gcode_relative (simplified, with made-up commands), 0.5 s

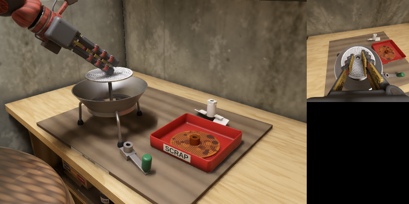R 562 87 210, 65 -41 -64, -53 -85 1, 26. Camera -39 -300 405, 84 35 -40, 38 -93 -2

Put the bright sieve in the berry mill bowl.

G91 G1 X0.5 Y0.6 Z-36.3 A0.0 B0.0 C0.0 S13.8
